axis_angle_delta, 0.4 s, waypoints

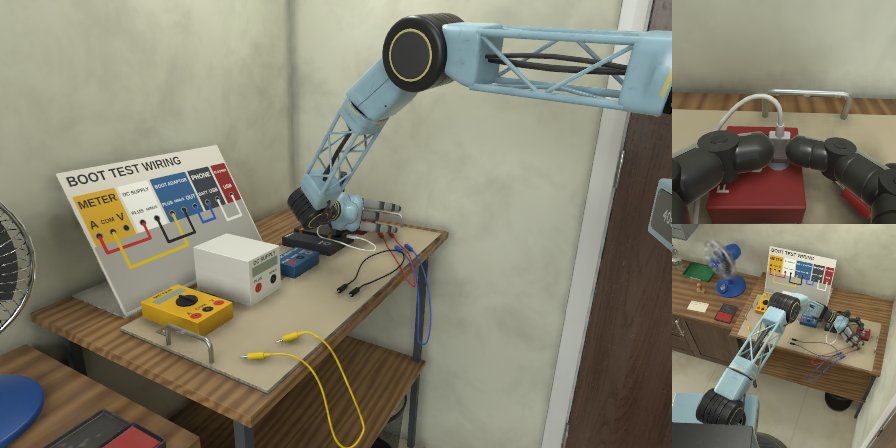R 693 -638 62, -30 -91 -30, -95 31 1, 8, tips 0 -19 159, 30 94 176, 0 11 162, -30 94 176. Base. Camera 449 605 452, 24 -92 -32, -97 -26 0

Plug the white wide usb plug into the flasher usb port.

position: -0.1 0.0 -0.7; rotation: 0.72 0.66 -0.23 0.2; gripper: 0.0; thumb: 0.0 1.6 -1.0; index: 0.0 1.0 -0.4; middle: 0.0 -2.6 -1.7; ring: 0.0 1.0 -0.5
base: 0.0 0.0 0.0
